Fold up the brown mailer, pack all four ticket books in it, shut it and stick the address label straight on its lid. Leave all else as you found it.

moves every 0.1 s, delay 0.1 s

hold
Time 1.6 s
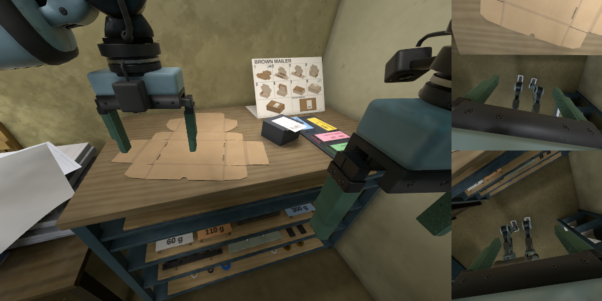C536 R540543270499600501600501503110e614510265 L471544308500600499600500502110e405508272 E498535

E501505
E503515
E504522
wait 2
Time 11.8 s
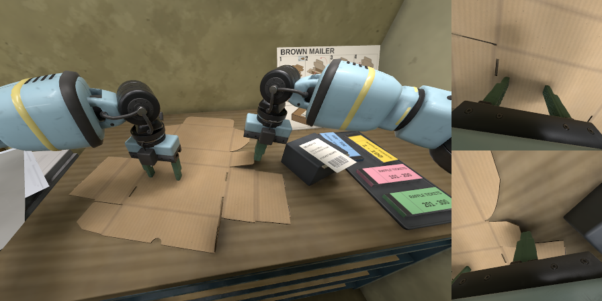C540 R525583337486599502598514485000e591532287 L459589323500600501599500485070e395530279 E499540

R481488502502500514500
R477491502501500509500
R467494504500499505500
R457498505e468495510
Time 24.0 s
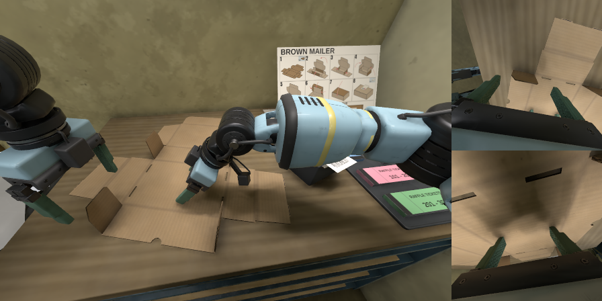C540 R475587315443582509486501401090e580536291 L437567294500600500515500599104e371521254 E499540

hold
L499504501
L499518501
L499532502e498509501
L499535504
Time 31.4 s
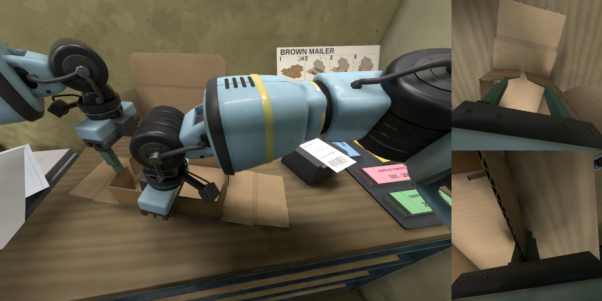C540 R468588296480598505485502401003e554521289 L441572323500600504520496598074e384521269 E499540

R502506501498498499500
R508492502499491498500
R515475503500484498500 L499516498
R518457499501478498500e516480495
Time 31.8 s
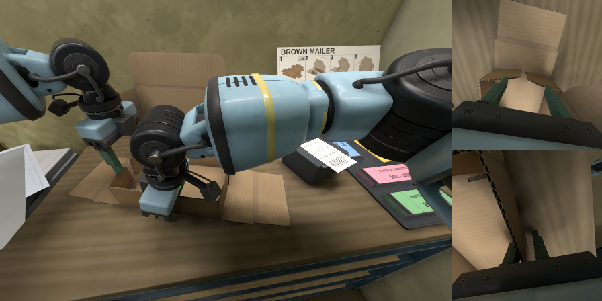C540 R470587296482598503490501400024e556521289 L441572323500600502520498598075e385521269 E499540

R522453498502474497500
R532460499502472497500
R543471500501472497500
R550480501501472496500
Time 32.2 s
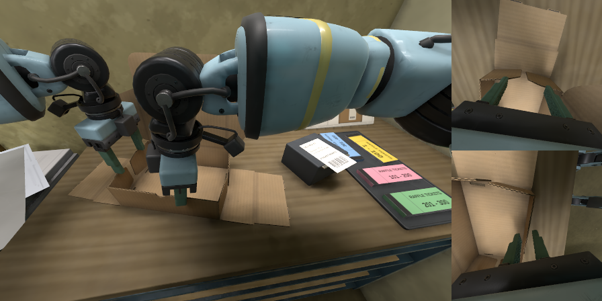C540 R481569295485599500527504404024e565514287 L441572323500600502520498598075e385521269 E499540

R552486503502473496476
R554493504501473497500e544503492
R554500506501473497500
R553509510502473496500
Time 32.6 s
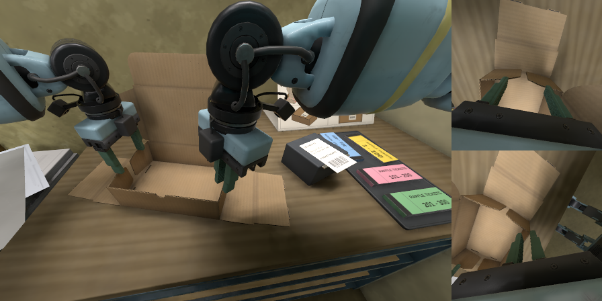C540 R503562295490599498563505423008e584514284 L441572322500600502520498598075e385521269 E499540

R551517512502473496500
R550521513501473497500e537519489
R549522513501474497500e537518486
R546526513502475497500e535520485
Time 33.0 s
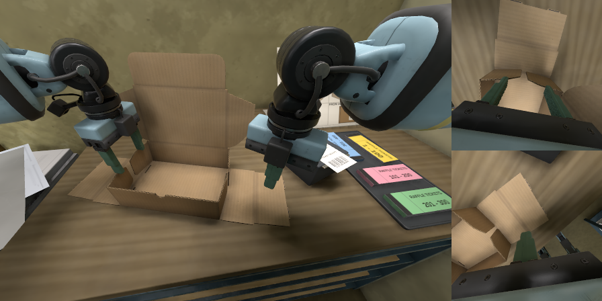C540 R526568299496600498589503454000e601522280 L441572322500600502520498598075e384521268 E499540

R540530511502478497500e527520487
R524528507501487498500e516515492
R509521504
R501512502
